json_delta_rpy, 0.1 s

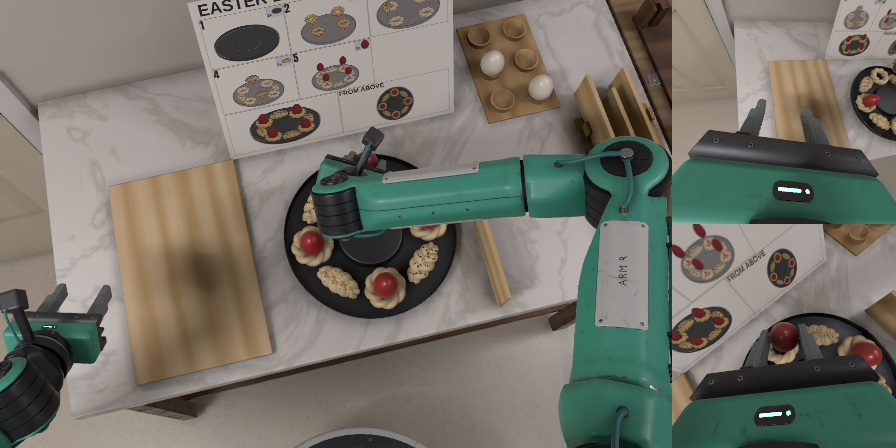R 625 -295 91, 49 -46 -74, -68 -73 1, 42. L 575 178 207, 65 -34 -68, -47 -89 0, 52. Base. Camera 227 -62 1149, 29 -13 -95, -43 -90 -1

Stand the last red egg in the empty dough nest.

{"right": {"position": {"x": 1.2, "y": 2.9, "z": -5.5}, "grip": 0.35}}
